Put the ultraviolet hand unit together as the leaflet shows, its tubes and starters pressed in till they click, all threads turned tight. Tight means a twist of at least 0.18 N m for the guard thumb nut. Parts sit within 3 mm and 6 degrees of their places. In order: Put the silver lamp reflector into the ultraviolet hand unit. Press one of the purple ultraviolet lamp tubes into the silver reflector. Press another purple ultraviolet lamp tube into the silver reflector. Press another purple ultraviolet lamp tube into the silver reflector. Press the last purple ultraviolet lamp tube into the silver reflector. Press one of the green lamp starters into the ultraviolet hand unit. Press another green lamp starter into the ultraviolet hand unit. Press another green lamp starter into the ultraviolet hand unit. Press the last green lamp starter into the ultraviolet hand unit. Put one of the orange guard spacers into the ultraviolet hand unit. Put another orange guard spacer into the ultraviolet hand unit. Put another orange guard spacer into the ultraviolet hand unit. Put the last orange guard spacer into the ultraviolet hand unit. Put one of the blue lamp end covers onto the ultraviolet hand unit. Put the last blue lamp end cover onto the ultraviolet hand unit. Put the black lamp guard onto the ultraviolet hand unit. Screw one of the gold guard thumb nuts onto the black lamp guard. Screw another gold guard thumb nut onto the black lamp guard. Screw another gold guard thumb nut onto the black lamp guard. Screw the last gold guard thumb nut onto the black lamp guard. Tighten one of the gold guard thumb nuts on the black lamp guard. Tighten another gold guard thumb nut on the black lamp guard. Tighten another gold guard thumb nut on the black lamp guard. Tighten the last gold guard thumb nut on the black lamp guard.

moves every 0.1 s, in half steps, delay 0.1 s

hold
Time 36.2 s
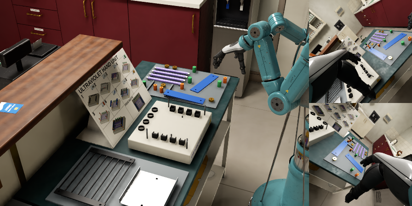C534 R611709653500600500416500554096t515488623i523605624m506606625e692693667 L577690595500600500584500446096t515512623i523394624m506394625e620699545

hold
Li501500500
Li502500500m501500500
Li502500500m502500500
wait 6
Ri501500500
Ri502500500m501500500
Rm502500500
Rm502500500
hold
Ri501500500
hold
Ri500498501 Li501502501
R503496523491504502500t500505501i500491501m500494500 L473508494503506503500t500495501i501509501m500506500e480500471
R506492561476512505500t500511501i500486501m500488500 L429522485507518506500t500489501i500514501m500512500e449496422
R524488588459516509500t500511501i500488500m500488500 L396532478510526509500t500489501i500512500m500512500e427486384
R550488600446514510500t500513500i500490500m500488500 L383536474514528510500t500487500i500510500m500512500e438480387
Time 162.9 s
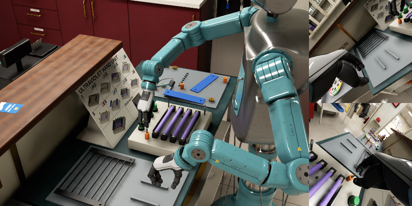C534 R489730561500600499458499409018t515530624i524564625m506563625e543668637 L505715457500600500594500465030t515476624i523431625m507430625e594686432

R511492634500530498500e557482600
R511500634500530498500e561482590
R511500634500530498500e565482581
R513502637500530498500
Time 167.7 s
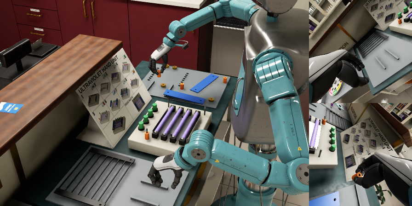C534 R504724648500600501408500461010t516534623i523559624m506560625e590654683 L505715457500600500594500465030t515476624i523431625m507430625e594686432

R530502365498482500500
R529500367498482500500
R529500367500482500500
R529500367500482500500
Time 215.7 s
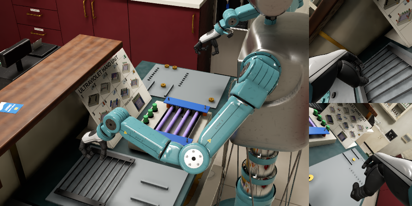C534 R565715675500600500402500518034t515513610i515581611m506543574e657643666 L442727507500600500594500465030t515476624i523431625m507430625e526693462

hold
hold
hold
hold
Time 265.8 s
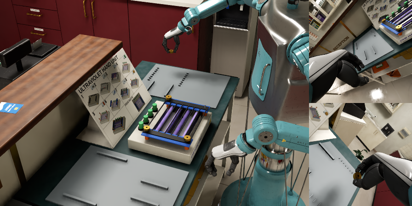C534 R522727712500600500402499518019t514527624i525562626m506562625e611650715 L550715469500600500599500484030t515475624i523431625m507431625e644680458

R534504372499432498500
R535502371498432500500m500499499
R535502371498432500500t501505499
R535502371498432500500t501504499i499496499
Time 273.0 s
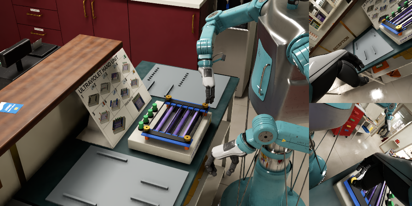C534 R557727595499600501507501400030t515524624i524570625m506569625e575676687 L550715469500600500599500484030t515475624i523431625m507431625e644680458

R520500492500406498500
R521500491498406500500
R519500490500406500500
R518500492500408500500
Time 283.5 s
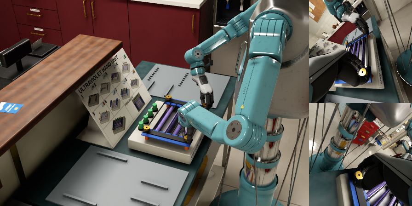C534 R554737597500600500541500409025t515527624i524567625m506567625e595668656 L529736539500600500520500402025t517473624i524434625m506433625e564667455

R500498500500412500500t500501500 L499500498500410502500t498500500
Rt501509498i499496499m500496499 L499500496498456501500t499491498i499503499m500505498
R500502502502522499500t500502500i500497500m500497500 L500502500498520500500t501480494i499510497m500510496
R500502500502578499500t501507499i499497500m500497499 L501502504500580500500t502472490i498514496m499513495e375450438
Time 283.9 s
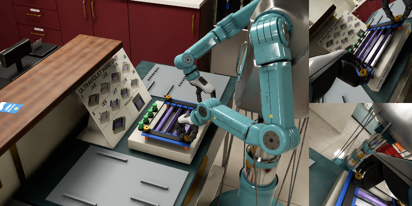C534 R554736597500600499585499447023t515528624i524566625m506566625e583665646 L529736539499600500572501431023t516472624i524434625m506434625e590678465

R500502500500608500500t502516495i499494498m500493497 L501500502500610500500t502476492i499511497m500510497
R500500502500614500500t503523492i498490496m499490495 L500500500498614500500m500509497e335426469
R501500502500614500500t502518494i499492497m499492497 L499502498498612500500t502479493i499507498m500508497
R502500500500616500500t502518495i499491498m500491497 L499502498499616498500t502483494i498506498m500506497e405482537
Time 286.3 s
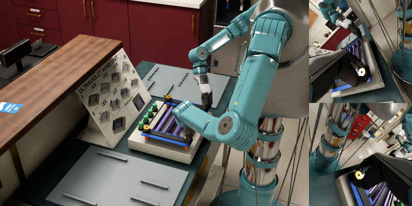C534 R554737597500600500523500403025t514527624i524567625m507567625e599668659 L529737539500600498501498400023t516471623i524433625m506433625e556664455

R500500498500384500500t501501500 L499496504504382501500t499503501i500499500m501500500
R500500500500412498500 L497496495501408502500t499501501
Rt501509498i499496499m500496498 L497496493500454502500t501486497i499507499m500505499
R500500500502522500500t502518495i499491498m499491497 L498498500500518502500t503472490i498514496m499513495
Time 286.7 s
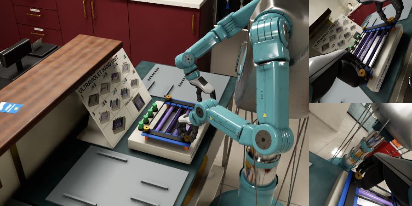C534 R554736597501600499583499445025t515527624i524567625m507567626e583665647 L529737539500600500568500427026t515474624i524433625m507433625e586677462

R500502500502578500500t503525491i498487496m499488495 L499500504502578500500t504467486i498518494m499516493
R500500500500608500500t502519494i499492498m499491497 L500500502502608500500t503476491i499512496m499511496e327422441
R500500500500612500500m500492497 L498498500500610500500t503475490i499512496
R500500500500610500500 L499498498500608500500t502478492i498511497m500509497e377450508
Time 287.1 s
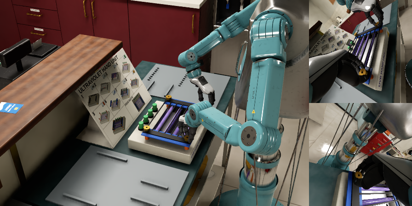C534 R554737597501600500554500416018t515531624i524563625m506564624e592667654 L529737539499600500534500406018t515469624i524437625m506437624e567668455

R500500500500610500500t501517495 L497500497500608498500t501482494i498509498m500507498
R502500500500612500500t501515496i499494499m500493498 L498500500500612498500t500485496i498508498m500506498
R502500500500614500500t501513496i499494498m500494498 L498500500500614498500t499488497i499508498m500505498
R500502498500616500500t501511497i499495499 L500500502500618498500t499491497i499507498m501504498
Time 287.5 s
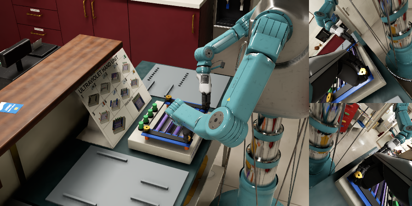C534 R554736597501600500477501403018t515531624i524563625m507565625e611671663 L529736539499600500458499409018t516469623i524435625m506437625e546662460

R500502498500618500500t501509497i499496498m499495498 L500500502498620500500t499493498i499506499m501503499
R500500498500622500500t501509498i499497499 L500500502498622500500t499494498i499506498
R499500498502624500500t501509498m499496499 L500500500498622500500t499492498
R498500500502616500500t502510497 L500500500498614500500t499491498
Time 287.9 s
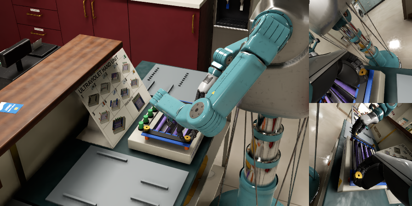C534 R554736597501600499412500452019t515530624i524563625m506565625e632681653 L529736539499600500404499473020t516470624i523435625m506436625e534665477

R500500500502576500500t502511497i499496499m500495498 L498500500498574500500t500489497m500504498
R500500502502532499500t502512497i499495499m500494498 Lt500488497i499506499
Rt501511497 L500500500500504500500m500505498
hold
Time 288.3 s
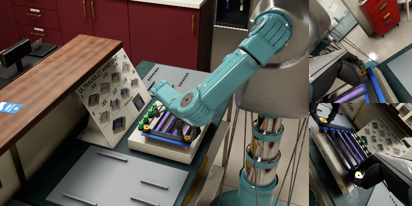C534 R554736597500600499400500506019t515530624i524564625m506565625e642688632 L529736539500600500404500527019t514470624i524436625m506436625e529666488

L500500500t501489497i499507498
R500502500500498500500t500505498i500498499m500498499 Lt501494498i500503499m500503499
R500502500500496500500t501500500i500500499m500499500 L500500500500498500500t500499500i500499500m500499500
R500500500500470500500t500499500i500501500m500501500 L500500500500470500500t500501500
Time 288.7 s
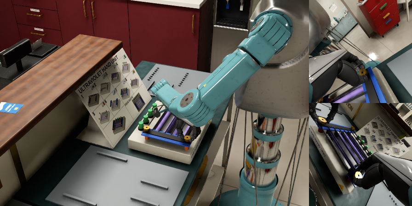C534 R554736597500600499400500506019t515529624i524564625m506565625e642688632 L529736539500600500404500527020t514470624i524436625m507436625e530666488

R500500500500424500500t500499500i500502500m500502500 L500498500500424500500t500501500i500498500m500498500
R500500500500392500500t499499500m500503500 L500498500500392500500t500501500
R501500502500382498500i500502500m500502500 L500500498502382500500
R501500502499382498500m500501500 L500500498502382500500
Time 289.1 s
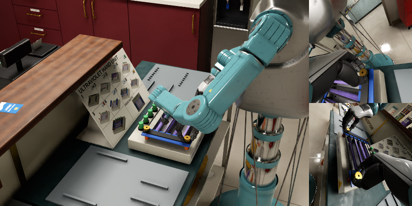C534 R554736596500600501412500452024t516527624i524566625m506567625e635683649 L529736539499600499404499472024t514472624i524433625m507433625e534666480

R500500502499382498500t500499500 L500500498502382500500
R499500504498384500500e391446534 L500500500502382500500i500499500
R497500503496388499500 L500500500502388500500
R500498500497392497500 L500498500502394500500
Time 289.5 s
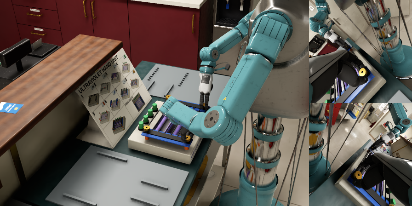C534 R554737597500600501476501403026t515527624i524567625m506567625e612670664 L529736539499600499457499410025t514472624i524433626m507433625e545663462

R499498498499396498500 L502498500502398500500
R499498498498400500500 L503498503504400501500
R500500498500398500500 L503498505504398501500e627556503
R500500498500390500500 L501500504502390500500
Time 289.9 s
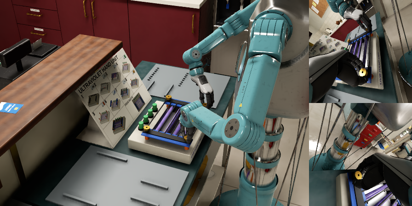C534 R554736597500600499548499412026t515526624i524567625m506567625e594666658 L529736539500600500528500404025t514472624i524432626m507433625e559664453

R500500500500406500500t500504500i500497500m500496500 L500502498500404502500t501500501i500504500m500503501
R500500500500450500500t500508498m500497499 L499500496500448502500t502493499i500504499m500502500
R500502500502508499500t501520494i499492498m500492497 L500500500500508502500t503482495i499509498m499507498
R500502500502568499500t502524492i498490497m500490496 L499502504500568502500t502479493i499509497m499509496
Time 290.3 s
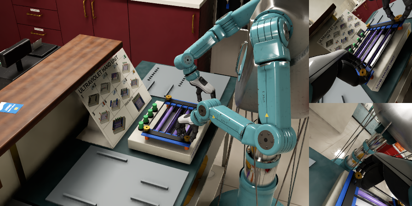C534 R554736597500600499585499447021t515529624i524565625m506565625e582664647 L529736539500600501571501430021t515471624i524435625m507435625e585676462

R500502498500602500500t503521493i498491497m500491497 L500500502500602500500t502482494
R502500500500608500500t503521493i499491497 L498500500498608500500t501483495m500506498e342422475
R502500500500602500500t503520493 L497500497498602500500i499505499
R502500500500600500500t502519494e581510548 L497500497500600500500t500484495e412472526
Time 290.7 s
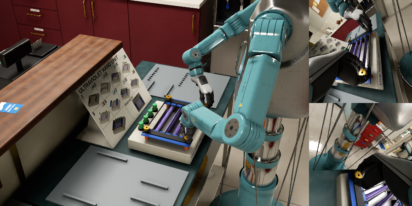C534 R554737597501600501533500405018t515531624i524564625m507564624e594667657 L529737539499600499512499401018t515470624i524437624m506436624e559664453

R502500500500602500500t503517495i498492498m499493497 L496500499500602498500t500485496m500505498
R502500499500606502500t503516495i498493498e597528515 L498500501500608498500t499488497
R502502499500610502500t503515496i499494499m500494498e610546485 L498500501500614500500t499489497i499506498m500505498
R500500498500616500500t502514496m500495498 L500500502500618500500t499491497i499505498
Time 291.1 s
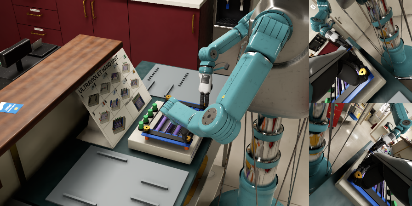C534 R554737597501600500460501408018t515531624i523564625m506564624e612670664 L529736539499600500442499419019t516469624i524436625m506435625e543661461

R500500498500620500500t502513496 L500500502500622498500t499491498i499504499m500504499
R499500498501624502500i499494498m500495498 L500500502500624498500
R499500498501626502500t502512497i499495499m500496499 L500500502498626500500t499489497i499505499m500505498
R500500500502604500500t501507498i499498499m500498499 L500500502498604500500t500494498i500503499m500503499
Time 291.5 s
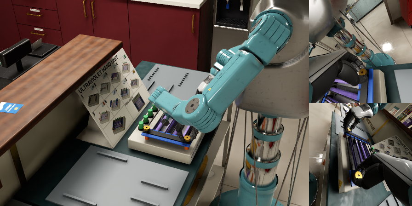C534 R554737597501600499405501470019t515530624i524564625m506564624e634682650 L528736539499600501400499491019t515470624i524436625m506435625e533664478

R500500500502554500500t500501500i500500501m500499500 L500500502498556500500t500499500i500500499m500501500
R500500500502492500500t500499500i500501500m500501500 L500500502500494500500t500501500i500499500m500499500
R500500500502432500500t500499500i500501500m500501500 L500498500500432500500t500501500i500498500m500498500
R500500500500394500500t500499500i500502500m500502500 L502498500500394500500t500501500
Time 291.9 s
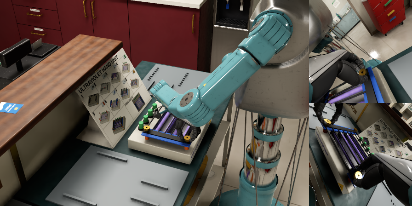C534 R554736596501600499400501492022t514528624i524565626m506565625e641687634 L528736539499600500401499514022t515471624i524435625m506434625e529665487

R500500502500378500500i500501500 L500498498500380500500
R499500504498378500500 L500500498502378500500
R499500504498380500500m500499500e386434574 L500500498502380500500e550480409
R497498503498384500500 L500500500502384500500
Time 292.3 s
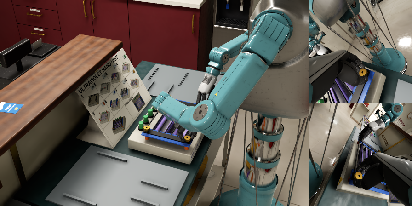C534 R554737597501600501440501420024t514527624i524567625m506567625e624676660 L529736539499600499425499434024t515472624i524434625m506433625e538664470

R498498501498388500500t500499500 L500500500502390500500m500501500
R498498500498392500500 L502498500504394501500i500501500e562492445
R499498498499396498500 L502498500504398501500e581516462
R499498498499400498500 L503500503502402499500
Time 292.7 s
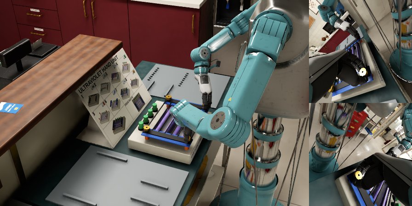C534 R554737597500600500514500401025t514527624i524567625m506566625e603668662 L529736539499600499493499400024t515472624i524433625m506433625e549660456

R500500500498398500500 L503500505502398500500e632562507
R500502500500390500500 L501500504502390500500
R498500500500406500500t501501500i500499500m500501500 L501502496500404500500m501500500
R498500500500450500500t501507498i500496499m500498499 L499502496500448502500t502492498i499502500m500502499
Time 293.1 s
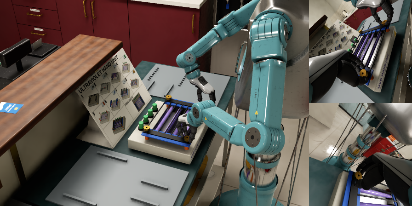C534 R554737597501600500578499437025t514527624i524567625m506566625e586664651 L529736540500600501562501422025t514474625i524434625m506434625e575672457

R500502502500508500500t501502500i500498500m500499500 L500502500498508501500t502484496i499506499m500506498
R500502502502568500500t501505499i500497499m500498500 L501502504498568500500t502479493i498509497m500509496
R500502500502602500500t502515496i499493498m500494498 L501502504500602500500t502480493i499509497m500509497
R502502500500608500500t503525491i498488496m500489496 L498500500500608500500t502479493e344424473
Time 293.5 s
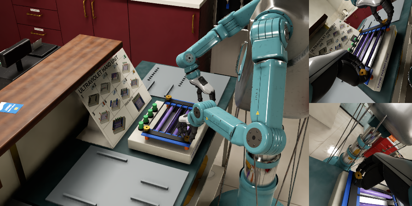C534 R554737597500600500566500425021t514529624i524565625m506565625e585665650 L529736539499600500547500412018t515469624i523437624m506436624e575672457

R502500500500604500500 L497500497500602500500i499506498
R502500500500602500500t503522493i498488497 L496500499499600498500t501481493
R502500500500602500500t504520494i498489497m499491497 L496500499499602498500t500482494i499505498m500507497e434496544
R502500500500604500500t504518494i498490497m499492497 L498500501500606498500t499484495
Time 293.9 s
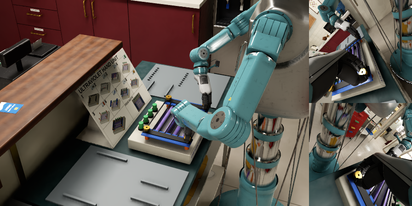C534 R554737597501600501497501400017t514531623i524564625m507564624e602668661 L529737539499600499477499403018t517468623i523436624m506435624e549660455

R502500499500608502500t504514496i498492498m499494498 L500500502500610498500t498486495i499507498
R503500497500612502500t504510497i499494498m500496498 L500500502500614498500t498485495
R501500496500616502500t503509498i499495499m500497499e611566430 L500500502500616500500
R501500496500618502500t503508498m500498499 L500500502500620500500t499484494
